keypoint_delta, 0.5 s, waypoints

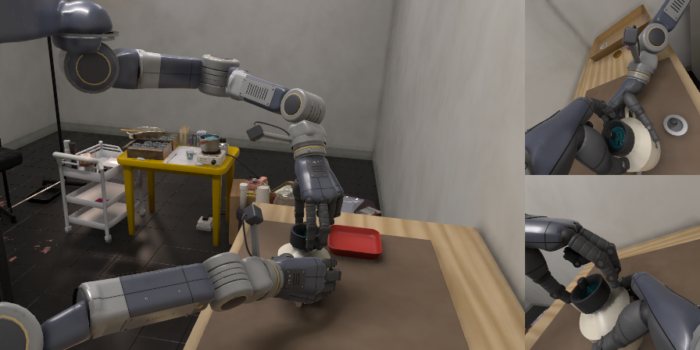R 100 464 756, 11 42 90, 99 0 -12, 94, tips 15 -7 124, 21 102 125, 4 100 127, -13 98 123, -28 96 107. L 101 401 763, 0 100 0, -25 0 97, 69, tips 15 -5 124, 24 -89 126, 6 -89 125, -10 -40 66, -21 -39 60. Base. Camera 1388, 2 36 93, 100 -5 0

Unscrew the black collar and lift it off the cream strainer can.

R500501499516498499486499503t502543501i499476504m499483500r500496501l500500500 L500501501569500471431500527t500489500i500510500m500511500r500500500l500500500 B500500500
